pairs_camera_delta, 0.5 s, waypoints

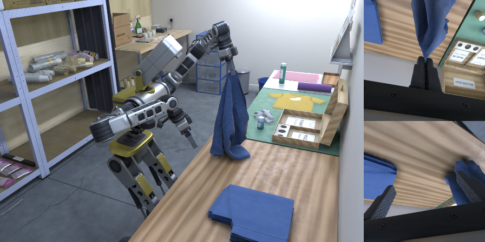R 39 80 1365, 44 75 49, -26 -42 87, 110. L 243 -229 1445, 33 90 27, 43 -40 81, 3. Base. Camera 893, -3 -90 -44

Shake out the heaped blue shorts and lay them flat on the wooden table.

R: position x=-2 y=-52 z=-25 | L: position x=-2 y=-52 z=-25 rotation rx=+0.1 ry=+0.1 rz=+0.1 grip=-2
